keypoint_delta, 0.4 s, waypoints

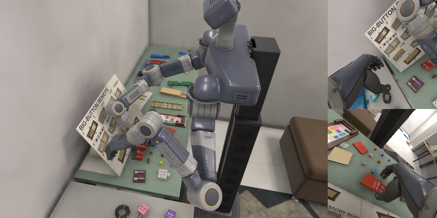R -81 870 797, 0 100 0, 98 0 -20, 51, tips 15 14 125, 24 80 125, 6 80 125, -10 40 66, -21 39 60. L -132 714 590, 0 100 0, 96 0 -30, 60, tips 15 -9 124, 21 -84 126, 4 -84 125, -12 -85 122, -28 -87 109. Base. Camera 915, 2 63 77, 100 -3 0

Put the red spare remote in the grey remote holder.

R499522502505500500496500501t500500500i500500500m500500500r500500500l500500500 L500500501504499498496499500t500500500m500500500r500500500 B500500500
